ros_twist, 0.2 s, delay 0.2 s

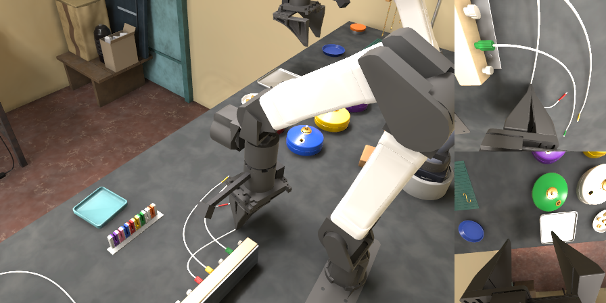R 399 -291 119, -9 5 -100, 4 100 4, 75. L 268 317 12, 0 2 -100, 93 -36 0, 0. Camera 14 746 625, 41 -64 -65, -84 -54 0

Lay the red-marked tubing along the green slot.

right_twist: {linear: {x: 0.000, y: 0.000, z: 0.000}, angular: {x: 0.00, y: 0.00, z: 0.00}}
right_gripper: {position: 0.075}
left_twist: {linear: {x: 0.010, y: 0.002, z: 0.000}, angular: {x: 0.01, y: 0.12, z: 0.40}}
left_gripper: {position: 0.000}
